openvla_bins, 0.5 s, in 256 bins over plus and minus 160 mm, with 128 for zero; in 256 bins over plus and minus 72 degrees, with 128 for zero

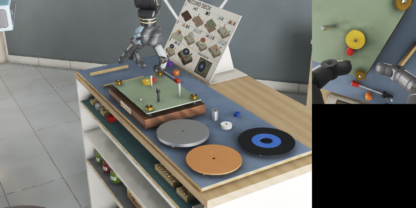R -24 -137 1904, 3 90 43, -77 -26 59, 43, tips 0 -34 158, 30 125 157, 0 32 160, -30 124 157. Base. Camera 795, -4 -90 -42

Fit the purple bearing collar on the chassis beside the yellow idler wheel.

163 76 236 133 126 132 63 128 128 128 128 128 128 128 128 128 128 128 128 128 128 128
